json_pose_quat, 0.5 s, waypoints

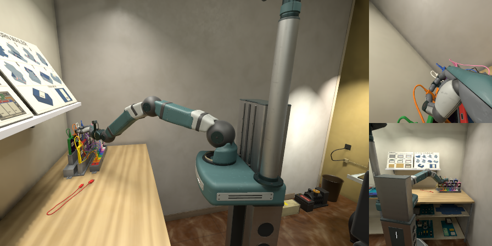R 837 -383 223, 99 15 -5, 15 -99 5, 1, tips 18 35 106, 19 58 108, 6 45 63. Base. Camera 251 696 501, -6 -98 -20, -100 6 3
{"arm": {"position": [0.837, -0.383, 0.223], "rotation": [0.033, -0.720, -0.071, -0.690], "gripper": 0.001, "thumb": [0.018, 0.035, 0.106], "index": [0.019, 0.058, 0.108], "middle": [0.006, 0.045, 0.063]}, "base": [0.000, 0.000, 0.000]}

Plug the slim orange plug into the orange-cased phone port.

{"arm": {"position": [0.854, -0.402, 0.222], "rotation": [0.038, -0.713, -0.057, -0.698], "gripper": 0.000, "thumb": [0.018, 0.038, 0.104], "index": [0.019, 0.055, 0.106], "middle": [0.006, 0.045, 0.064]}}
